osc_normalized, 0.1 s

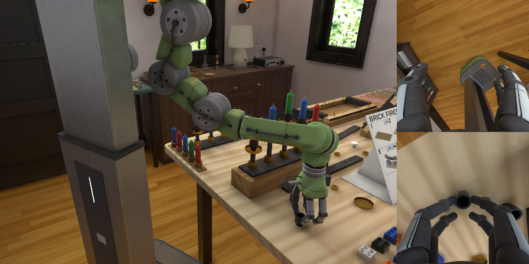R 138 -575 30, 0 0 -100, 72 69 0, 26, tips 18 -20 147, 18 22 147, -18 20 147, -18 -19 147. L 128 463 128, 0 0 -100, 70 -71 0, 126, tips 18 74 147, 18 -74 147, -18 -74 147, -18 74 147. Base. Camera -593 -709 599, 75 53 -40, 57 -82 -2

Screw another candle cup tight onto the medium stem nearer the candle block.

[0.000, 0.000, 0.000, 0.000, 0.000, 0.000, 0.56, 0.000, 0.000, 0.000, 0.000, 0.000, 0.000, 0.000, -0.009, 0.000, 0.000, 0.009, 0.000, 0.000, 0.000, 0.000, 0.000, 0.000, 0.000, -1.00, 0.000, 0.000, 0.000, 0.000, 0.000, 0.000, 0.000, 0.000, 0.000, 0.000, 0.000, 0.000, 0.000, 0.000, 0.000]
